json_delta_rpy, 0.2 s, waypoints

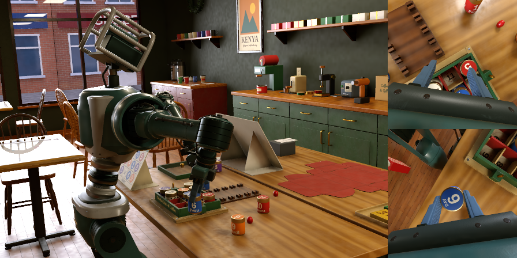R 222 -215 131, -22 23 -95, 70 71 1, 45. L 381 -11 117, 32 -28 -90, -67 -74 -1, 66. Base. Camera -385 -1510 621, 42 89 -18, 90 -44 -4

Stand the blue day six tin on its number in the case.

{"right": {"position": {"x": 26.4, "y": 31.6, "z": 20.0}, "rotation": {"roll": -0.4, "pitch": 0.5, "yaw": 0.0}, "grip": 0.39}, "left": {"position": {"x": 30.8, "y": 40.7, "z": 0.0}, "rotation": {"roll": -0.7, "pitch": -0.9, "yaw": -2.2}}, "base": {"forward": -0.5, "left": 0.1, "turn_left": 0.0}}
